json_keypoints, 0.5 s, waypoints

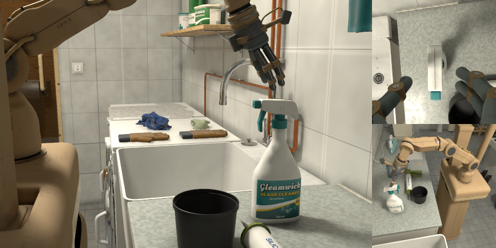R 139 -497 310, 2 -45 -89, -100 6 -5, 51, tips 0 -33 122, 10 32 123, -10 32 123. Camera -607 -157 376, 96 -21 -19, -21 -98 0
{"arm": {"points": [136.9, -442.7, 417.1, 174.2, -499.1, 311.8, 103.5, -494.8, 308.3], "thumb": [0.0, -33.2, 122.1], "index": [9.7, 32.1, 123.3], "middle": [-9.7, 32.1, 123.3]}}

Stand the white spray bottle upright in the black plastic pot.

{"arm": {"points": [137.5, -462.1, 372.0, 170.5, -518.6, 266.3, 105.9, -514.1, 263.6], "thumb": [0.0, -30.3, 121.7], "index": [9.7, 29.3, 122.9], "middle": [-9.7, 29.3, 122.9]}}
